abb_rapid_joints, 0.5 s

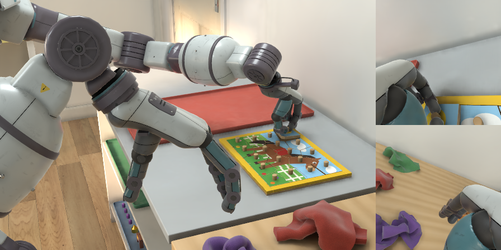R joints 63 54 -7 118 53 -98 27, 682 -397 263, 0 0 -100, 100 0 0, 119, tips 21 -14 152, 30 130 154, 6 130 155. L joints 86 37 -56 79 28 -95 87, 882 337 23, -4 -6 -100, -54 -84 7, 0, tips 24 -44 133, 28 -70 135, 9 -56 78. Torso joints 409. Base. Camera 787 -1026 654, -13 90 -41, 99 12 -4
T_ROB_R: MoveAbsJ [62.9,53.7,-7.5,118.5,52.9,-97.9,27.2], vmax, fine, tool0;
T_ROB_R: g_MoveTo 119.0;
T_ROB_R: Set_thumb [21.3,-13.5,151.9];
T_ROB_R: Set_index [30.0,129.6,153.6];
T_ROB_R: Set_middle [5.7,130.2,154.5];
T_ROB_L: MoveAbsJ [85.6,36.9,-55.9,79.2,28.4,-95.0,86.6], vmax, fine, tool0;
T_ROB_L: g_MoveTo 0.0;
T_ROB_L: Set_thumb [24.1,-43.6,132.7];
T_ROB_L: Set_index [27.5,-70.5,135.1];
T_ROB_L: Set_middle [9.0,-56.2,78.3];
Set_torso [409.5];
Set_base [0.0,0.0,0.0];

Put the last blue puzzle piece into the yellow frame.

T_ROB_L: MoveAbsJ [84.9,37.2,-56.7,79.9,25.9,-94.1,87.8], vmax, fine, tool0;
T_ROB_L: Set_thumb [25.4,-51.9,129.4];
T_ROB_L: Set_index [28.4,-62.9,131.3];
T_ROB_L: Set_middle [9.0,-56.3,78.3];
